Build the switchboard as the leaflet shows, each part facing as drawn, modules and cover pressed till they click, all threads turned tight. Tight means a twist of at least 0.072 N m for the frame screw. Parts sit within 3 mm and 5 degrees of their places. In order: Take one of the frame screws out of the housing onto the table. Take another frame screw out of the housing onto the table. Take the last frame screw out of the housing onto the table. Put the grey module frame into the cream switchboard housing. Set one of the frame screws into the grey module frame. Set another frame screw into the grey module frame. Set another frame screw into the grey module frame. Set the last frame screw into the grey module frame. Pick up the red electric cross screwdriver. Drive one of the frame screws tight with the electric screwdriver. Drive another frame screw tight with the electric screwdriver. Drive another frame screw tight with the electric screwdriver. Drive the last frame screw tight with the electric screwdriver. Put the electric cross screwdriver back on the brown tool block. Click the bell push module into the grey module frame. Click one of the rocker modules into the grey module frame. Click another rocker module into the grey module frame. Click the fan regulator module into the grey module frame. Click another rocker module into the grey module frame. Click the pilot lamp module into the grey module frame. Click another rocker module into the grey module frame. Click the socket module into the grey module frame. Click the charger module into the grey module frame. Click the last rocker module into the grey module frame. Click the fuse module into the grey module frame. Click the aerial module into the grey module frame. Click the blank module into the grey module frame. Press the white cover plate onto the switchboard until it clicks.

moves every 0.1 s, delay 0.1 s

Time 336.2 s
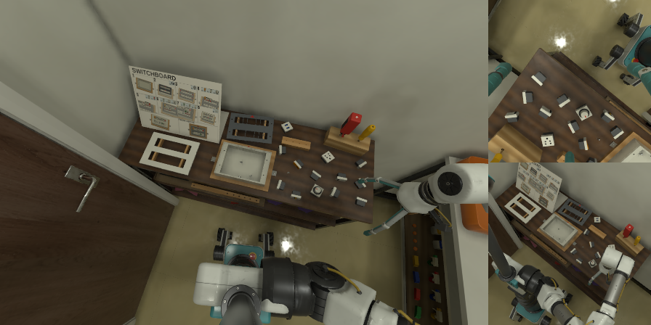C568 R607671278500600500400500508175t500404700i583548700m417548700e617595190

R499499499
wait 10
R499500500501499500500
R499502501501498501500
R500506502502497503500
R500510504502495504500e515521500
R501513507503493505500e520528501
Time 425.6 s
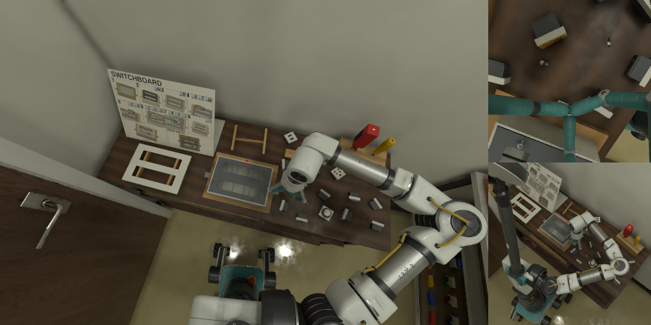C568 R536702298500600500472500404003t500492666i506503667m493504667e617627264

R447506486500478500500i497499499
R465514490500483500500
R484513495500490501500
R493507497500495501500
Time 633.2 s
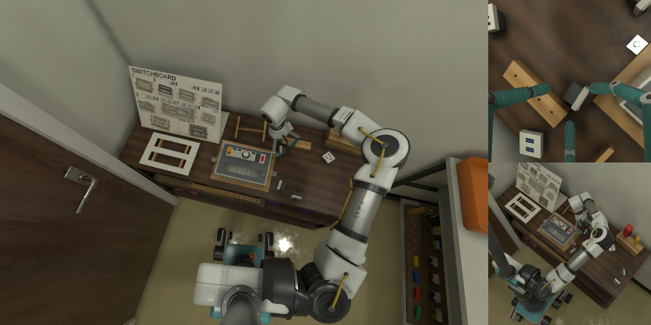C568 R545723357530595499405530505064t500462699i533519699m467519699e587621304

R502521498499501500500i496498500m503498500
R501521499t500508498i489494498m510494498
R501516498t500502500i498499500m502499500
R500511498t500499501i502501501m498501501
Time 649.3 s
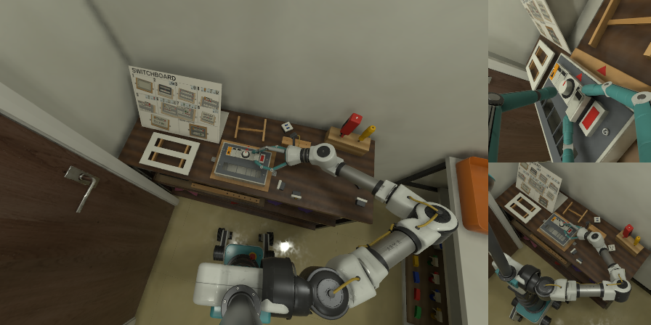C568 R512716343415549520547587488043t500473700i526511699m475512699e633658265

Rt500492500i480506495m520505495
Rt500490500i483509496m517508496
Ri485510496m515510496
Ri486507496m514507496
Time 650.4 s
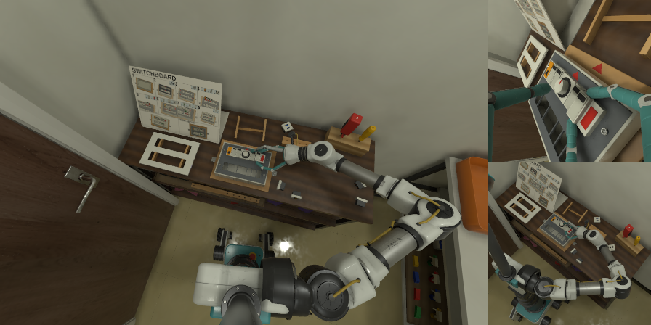C568 R512717343418554519552584487057t500462700i526520698m474520698e632653267

Ri495504500m504504500
Ri496503500m503503500
R499499499i497502500m502502500
Ri499502500m501501500
R498499499i500501500m500501500
R498499499i501500500m500500501
Ri502500500m499499500
Ri502499501m498499501
Ri503499500m497498500
Ri503498500m497498500
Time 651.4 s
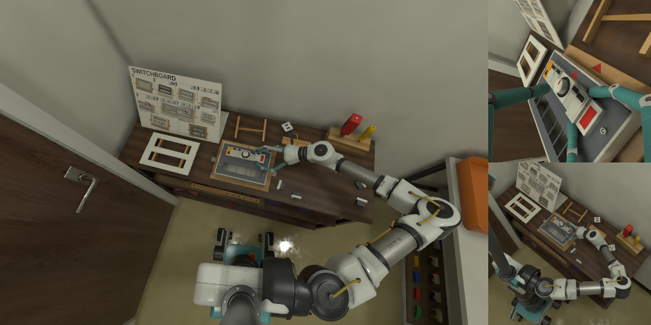C568 R512717343418554519552584487060t500462700i529521699m471521699e632653267

Ri503498500m497498500
hold
Rm499500500
R500499499
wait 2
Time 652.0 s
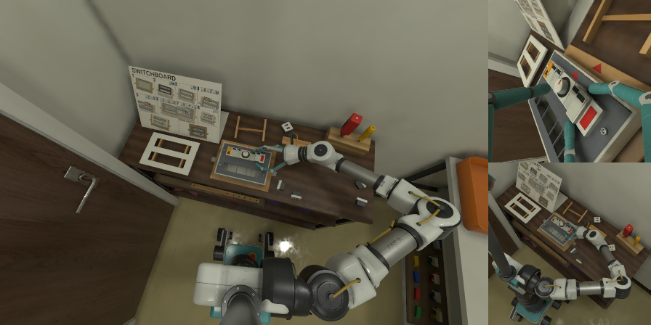C568 R512717343418554519552584487063t500462700i532519699m467519700e632653267

hold
R499489499500500499500
R497479499499499496500
R492475496494498485500e488463519
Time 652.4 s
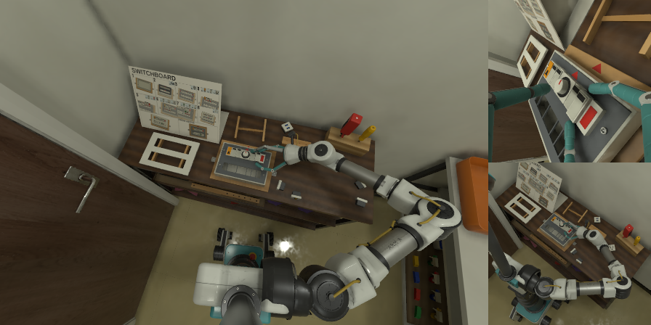C568 R512716343418554519552584487063t500462700i532519699m467519700e632653267

R486478493489497473500e473444537
R482484492484496461500e452429555
R479489491480496451500e427431571
R479495491480497448500e411446576
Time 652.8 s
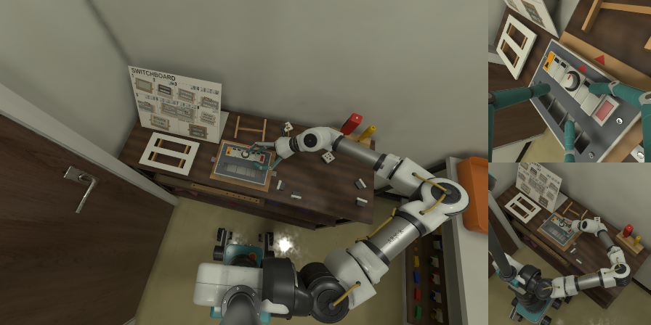C568 R508711340437578507575563480063t500462700i533519699m467519700e624637277

R481503492482497452500
R486510495487498464500
R492514496
R497517497497499491500
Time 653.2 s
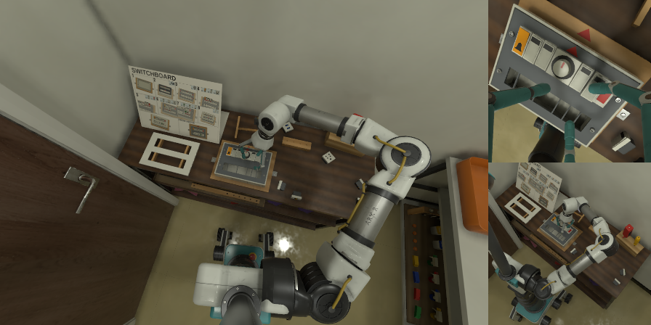C568 R507713336484598489596513476063t500462700i533519699m467519700e596621299

R500517497
R501517497
R500516497i505505503
R499511497498500501500i506507505
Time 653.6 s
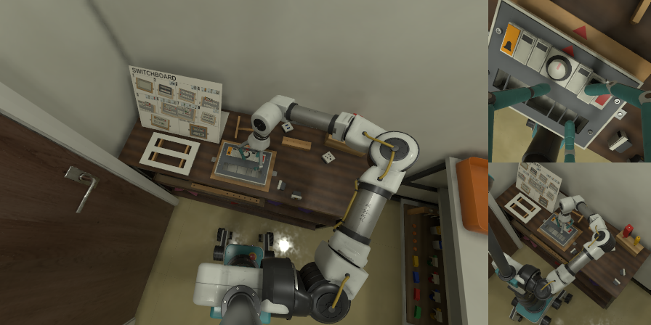C568 R507717337489599489597508476059t500462700i528514696m467519700e590620303

R498498498i507508505
R498489497i508509505
R499481498i508509504
R500478498i507508502
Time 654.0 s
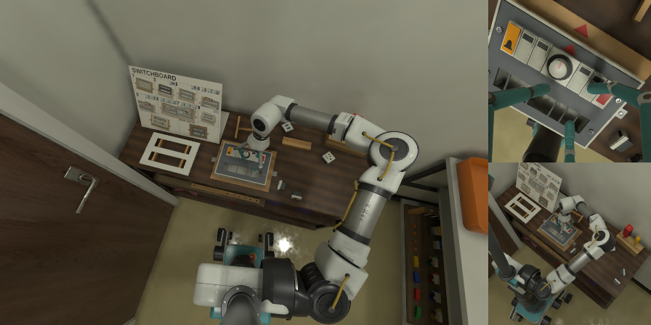C568 R507716336489599488597508476062t500462700i531517700m467519700e590620303

R499483498i499499500
R498491498i496496498
hold
hold
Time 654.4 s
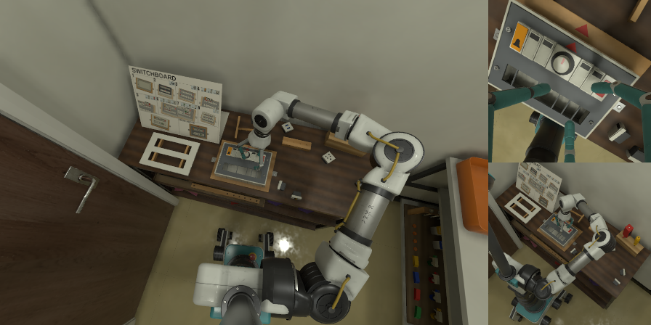C568 R507711335488598487597509476064t500462700i534521700m467519700e591619301

Ri500499500
R500499499i500499500
R503493500500503499500
R509486500501508497500e503488493
R521484501502521493500e507478486
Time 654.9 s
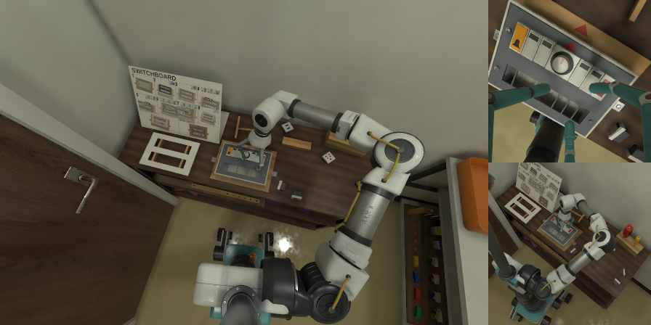C568 R508710335488598487596508474063t500462700i533519700m467519700e591618301

R536487502504534489500
R552494503505545486500
R563499505507550485500e525486475
R570501505509551486500e534501475
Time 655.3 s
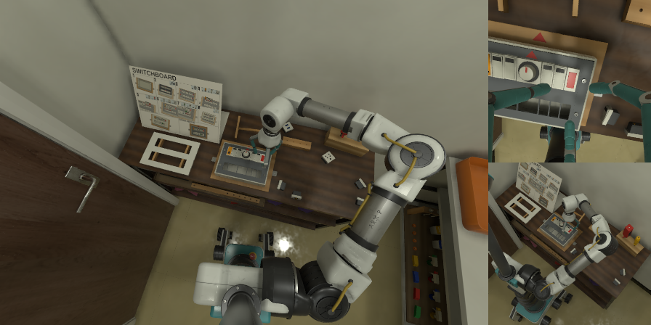C568 R522707338496600495579500439063t500462700i533519700m467519700e595611295

R573503505511551487500e536507475
R575505506512551489500e539514474
R574506506513550490500e534513475
R574507506515549491500e536519474
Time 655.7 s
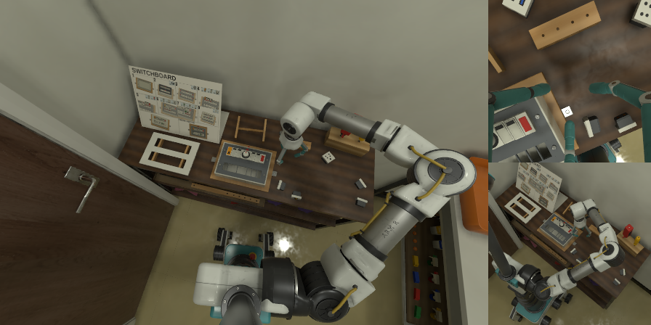C568 R547708341510599505531502405063t500462700i533519700m467519700e606611286

R573508506517549492500e535519472
R573509506520549494500e535525471
R573510506522550495500e532523470
R571513506524551496500e529525472
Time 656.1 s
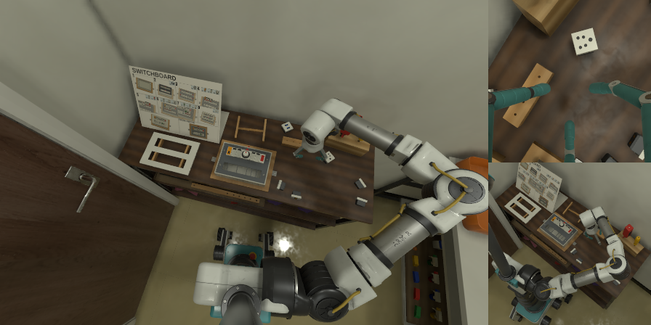C568 R573711344524596515475521405063t500462700i533519700m467519700e619618277

R566514505526550497500e526530475
R551516504523542498500
R536516503518531499500
R519512502511518499500
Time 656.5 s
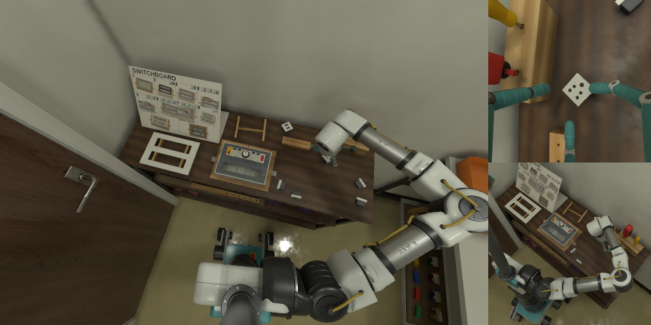C568 R595716347537590524432544441063t500462700i533519700m467519700e627627268

hold
hold
hold
hold
R500506499
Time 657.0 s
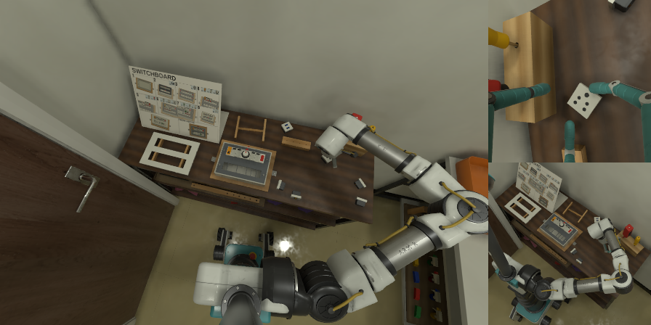C568 R599719348540588526427548452063t500462700i533519700m467519700e629629267

R501514500500501500500
R502520500
R503520501
R502516500
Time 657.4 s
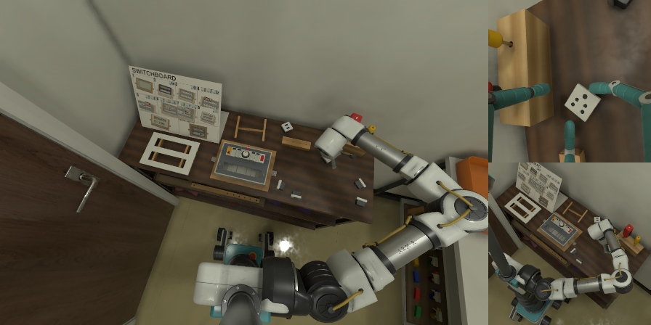C568 R599723348540588526426548452063t500462700i533519700m467519700e629631268

R501510500
hold
R499501500
hold
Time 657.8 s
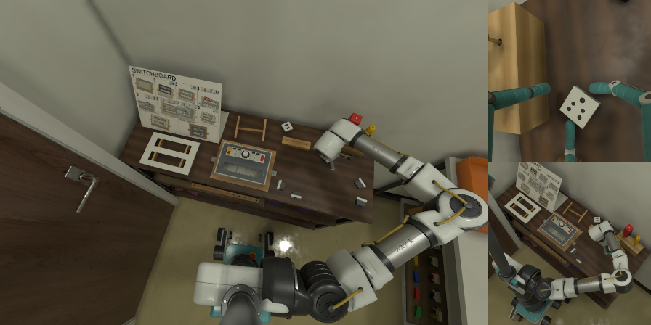C568 R600727348540588526426548452063t500462700i533519700m467519700e629633269

Rt500503500i497499500m502498500
Rt500505500i492496500m507496500
Rt500505500i495497500m504497500
Rt500506500i495497500m505498500
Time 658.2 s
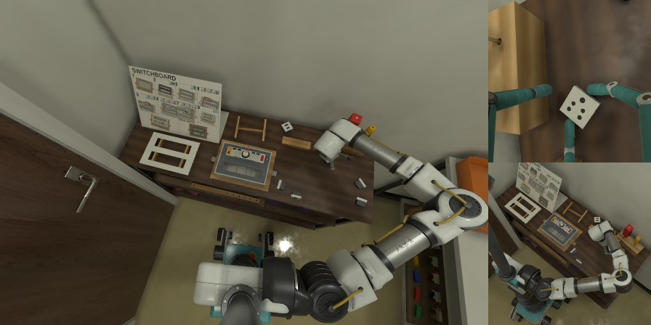C568 R600728349540588526426548452054t500466700i528517700m471516700e629633269

Rt500506500i499500500m505498500
Rt500503499i495497499m505498499
Rt500506498i488494497m511494497
Rt500511496i480489494m518490494
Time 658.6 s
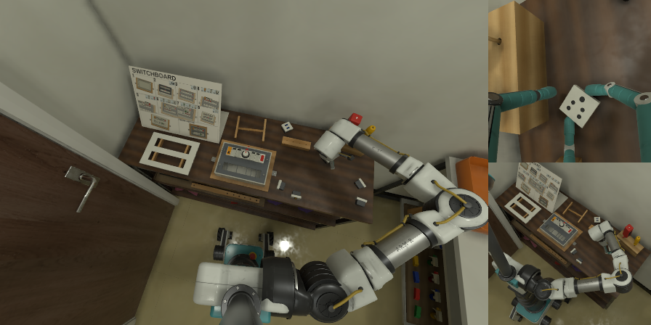C568 R600728349540588526426548452047t500472699i528515700m473515700e629633269

Rt500513496i478489493m521489493
Rt500507498i480492494m520492494
Rt500490504i498506501m503505501
hold
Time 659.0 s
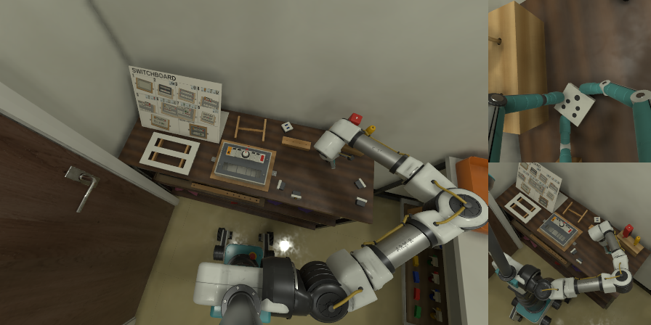C568 R600728349540588526426548452034t500484695i526508698m474507698e629633269

Ri497507501m503507502
Ri495504500m505504500
Ri494502500m506503500
hold
Ri493499499m507500499
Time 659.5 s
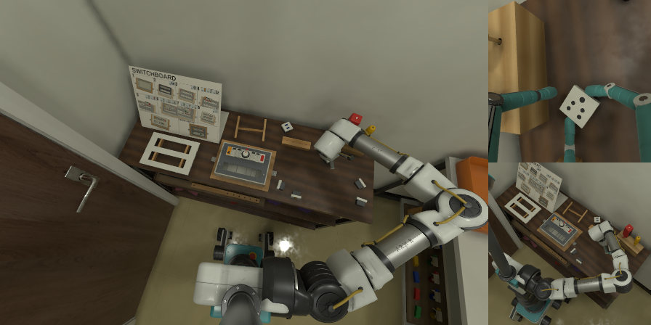C568 R600727349540588526426548452047t500473700i527517701m473516701e629633269

hold
Ri492498498m508499498
R499494499500499500500m509498498
R498485499499498500500i491497498e502495496
R491475498496491501500m510498498e501490493
R478467496491479503500i490497498m510497498
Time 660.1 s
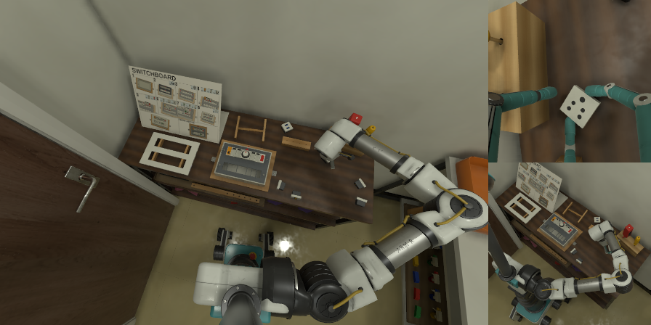C568 R600726349540588526427548452047t500473700i527516700m474516700e629632269

R462466493487468505500i489496497m510497497
R446467492485460506500m511496497
R434472490486458506500i488496497
R426477490488458506500m512497497e488489515
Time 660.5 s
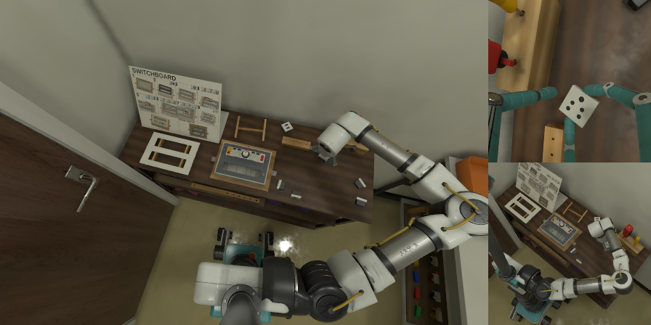C568 R589716347528593525444537426046t500473700i527514700m474515700e629628267

R423481489490460506500i487498497
R422484489492462506500m513497497
R421487488494464506500i486498497
R421490488496465507500m514498497e481497525
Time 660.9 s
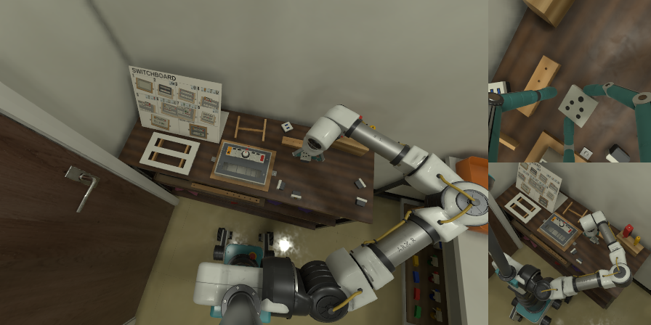C568 R563710343511597522483524404045t500473700i526514700m474514700e624624273

R421492488498465507500i485498497e479498526
R422494488499465507500e477499527
R421495488500464507500i484498497m515498497e478503528
R421496488502464508500e476508529
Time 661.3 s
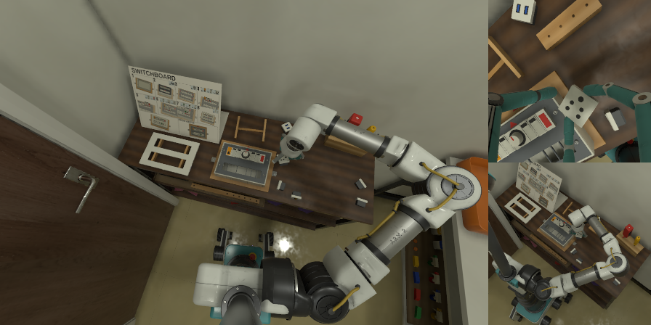C568 R536706338495598519522520405045t500473700i526514700m474514700e616622282

R421498488503462509500m516498497e476511528
R422500489505461510500i483498497e476514527
R423503489508458510500m517497497
R426507489511455512500i482498496
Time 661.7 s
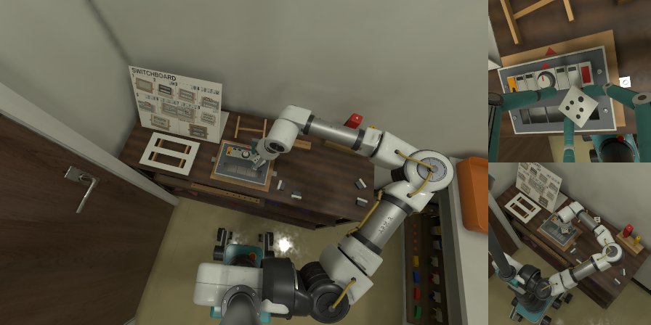C568 R508706335479596516559526423045t500473700i526514700m474514700e606624293

R437510490513456512500m518497496
R455514493513461511500i482498496
R473513495511472509500i481498496m519497496
hold
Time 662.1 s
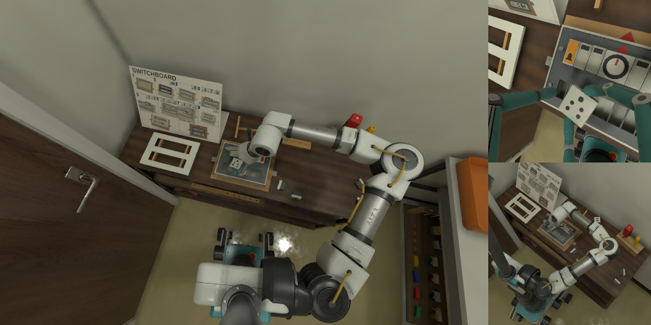C568 R485709331460591512584542465045t500473700i526514700m474514700e600633301

R495503498503494503500i481497495m520497495
Ri480497495
Rm521497495
hold
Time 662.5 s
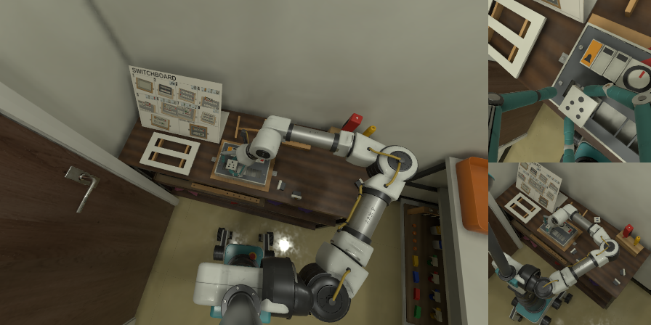C568 R482711331453588511585548479045t500473700i526514700m474514700e601638301

Ri479497495
R500503500m522497494
R500507500i479496494
R500510500i478496494m523497494
R499510499m523497494
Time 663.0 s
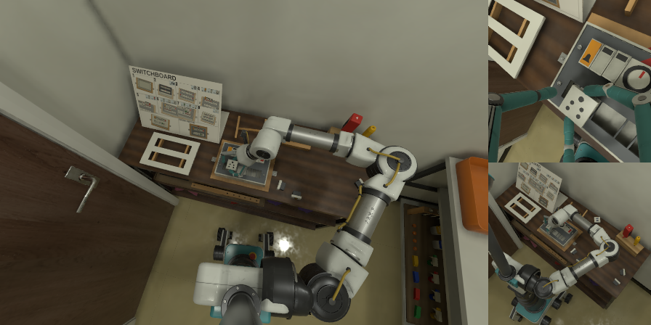C568 R482713331453588511585548479045t500473700i526514700m474514700e601639301

R499511499
R499511499i477496494m524497494e501504500
R499510499
R499508499t500497500i479498494m522498494
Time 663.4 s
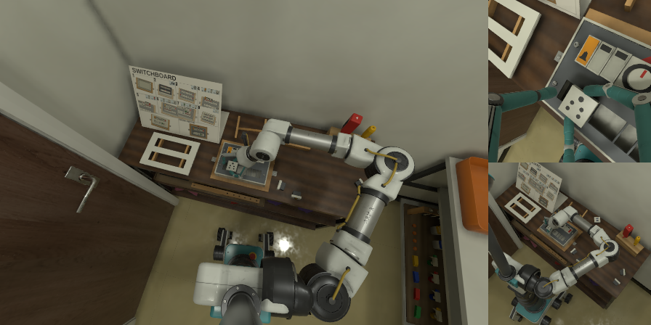C568 R482717331453588511585548479045t500473700i526514700m474514700e601641301

Rt500491500i484501495m517502495
Rt500490500i487503495m514503495
R499500499i488503495m512503495
Ri489503496m511503496
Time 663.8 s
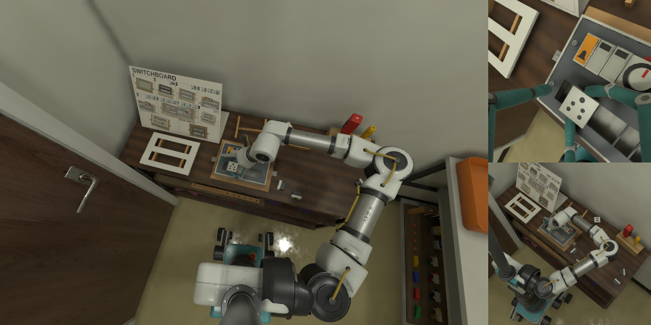C568 R482718331453588511585548479052t500465700i526516699m474516699e601641301

Ri491503498m510503498
Ri492503499m509503499
Ri493503499m507503499
Ri494503500m506503500
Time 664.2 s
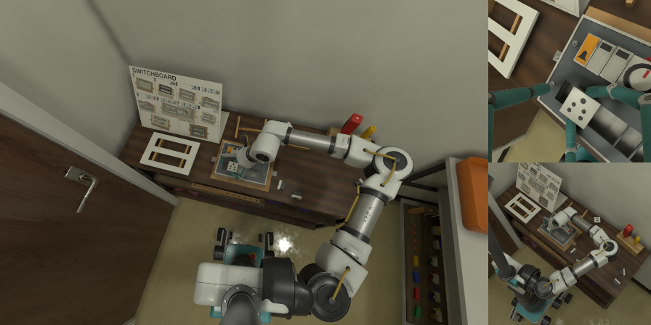C568 R482719331453588511585548479055t500462700i527518698m474518698e601641302

Ri495503500m505503500
R500499499i496503500m504503500
Ri497503500m503503500
R499499499i498502500m502503500
Ri499502501m501503500
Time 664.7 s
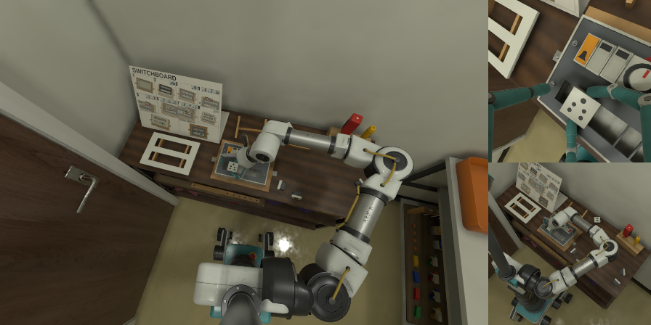C568 R482718331453588511585548479057t500462700i527519698m473519699e601641301

Ri500502501m500502500
Ri501501501m499501501
Ri502501500m498500500
Ri503500500m498499500
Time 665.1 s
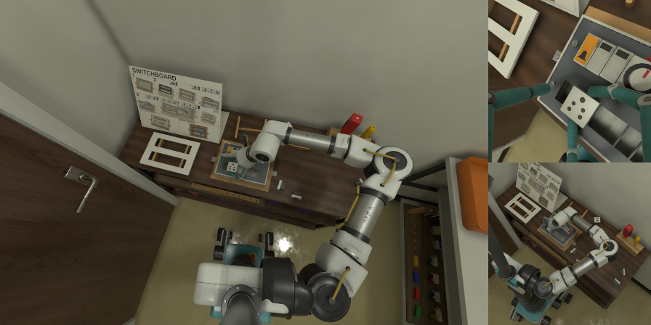C568 R482718331453588511585548479059t500462700i528520699m472521699e601641302

Ri503500500m497499500
R498493501501500497500i503500500m497499500
R497483503501500492500i503499500m497499500
R494478511502501480500i502499500
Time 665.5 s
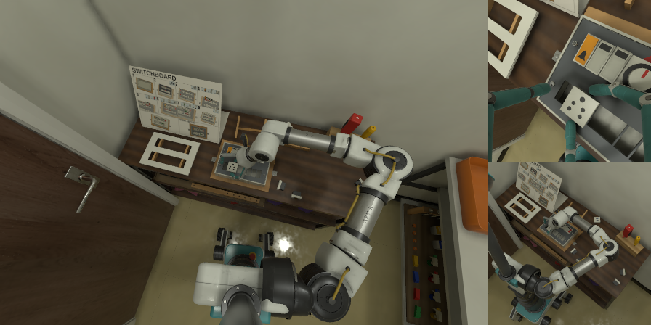C568 R482718331455588512586547479062t500462700i531520699m468520699e600640302

R490481520504503465500
R489492523505504462500
R491505516504503472500
R496515507e464492509
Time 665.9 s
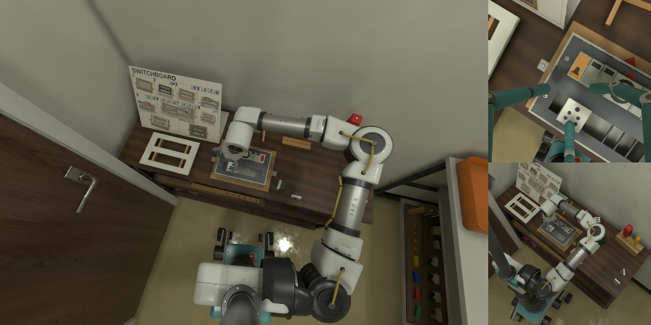C568 R481714338488598516596516478063t500462700i533519699m467519699e579626309

R501518502
R502516500
R501513499
R500509500m499502503
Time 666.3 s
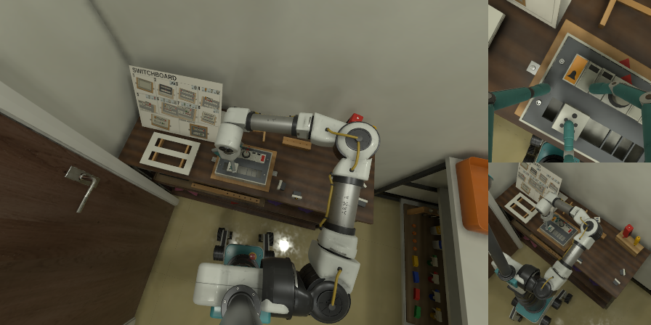C568 R482717339495598517597509477061t500462700i533519699m469516697e571623312

R499500502m497504504
R499490502m496505505
R499481501m496506505
R499478499m498506503
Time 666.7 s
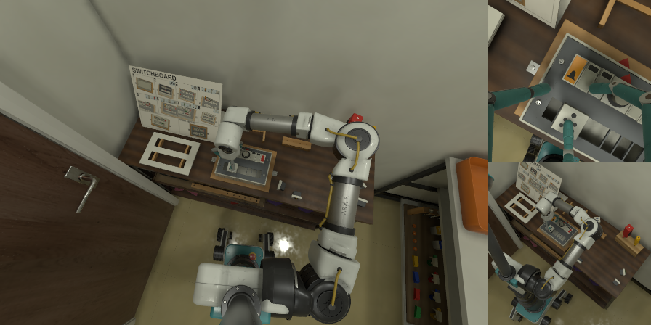C568 R482716339495599516597509477063t500462700i533519699m466519700e570623311

R499482498m501500499
Rm502498498
hold
Rm500499499
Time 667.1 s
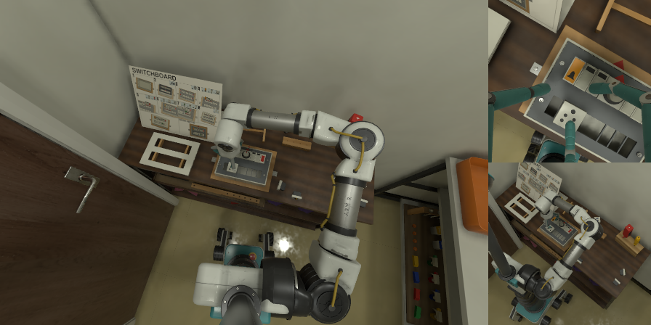C568 R482711339495598517597509477063t500462700i533519699m467520700e571621310

hold
R500498499500501499500
R503492502500505499500
R509485507500513499500
R522484516500528499500
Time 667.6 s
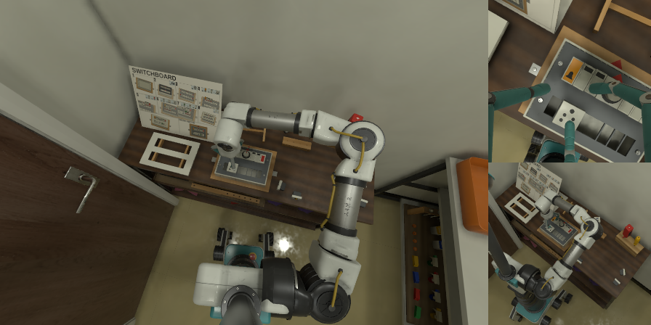C568 R483710339496598517596509474063t500462700i533519699m467519699e571620310

R536489525501543499500e508489493
R549496535503555499500e512489492
R558500541505561499500e513493493
R563503545507562499500e513496494
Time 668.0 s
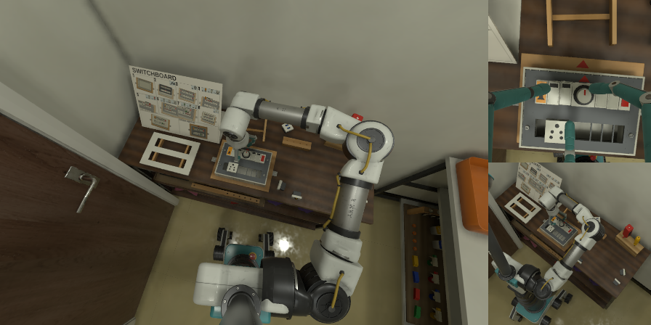C568 R496707348505598518572509431063t500462700i533519699m467519699e574616308

R565505547509561499500e510499496
R566507547512560499500e507501498
R566508546514559499500e505502499
R566509546516559499500e504506501
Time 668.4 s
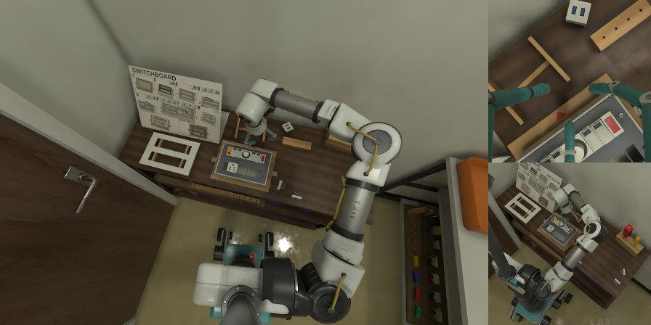C568 R519709365520596519509518402063t500462700i533519699m467519699e578615306

R565510545519560499500
R563512544521560500500
R558514541523559499500
R545516532521549499500
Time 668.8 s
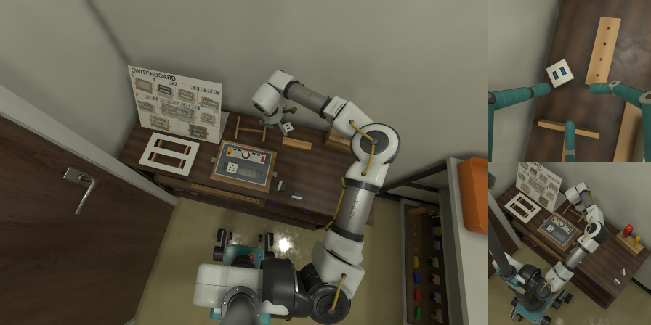C568 R542712379534592520445537425063t500462700i533519699m467519699e578616305

R531518522517536499500
R516512511511521499500
R507506504
hold
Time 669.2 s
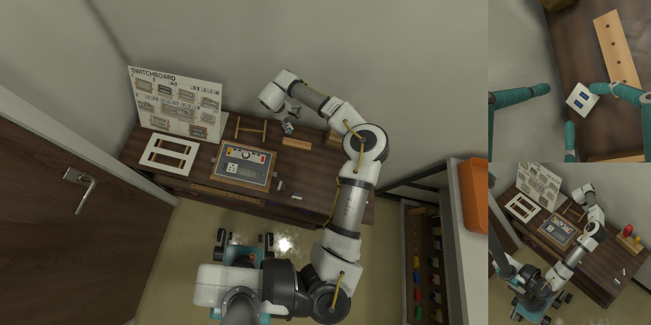C568 R553717387543588520421547460063t500462700i533519699m467519699e576621308

R499499499501500500500
hold
hold
hold
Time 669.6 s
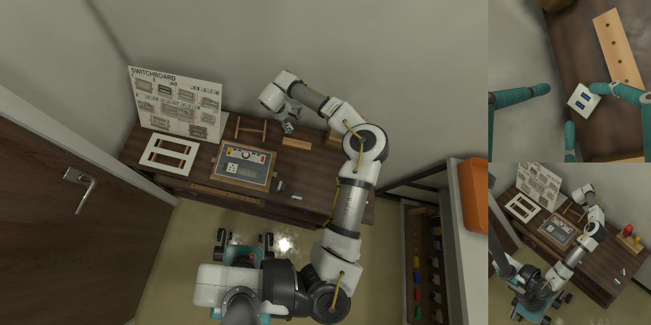C568 R553717387543588521421548462063t500462700i533519699m467519699e576621308

R500506500
R502514500
R503521500
R503521500
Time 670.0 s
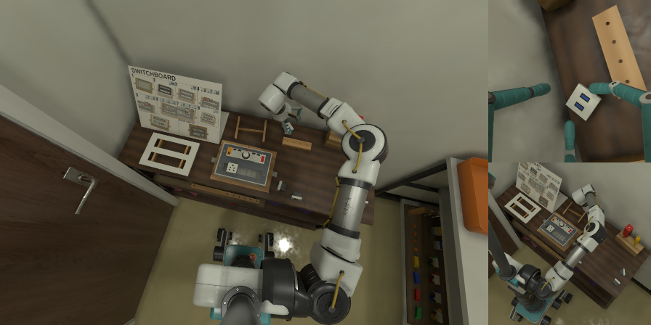C568 R554720388543588521421548462063t500462700i533519699m467519699e576622308

R502516500
R501510500
hold
R499501499
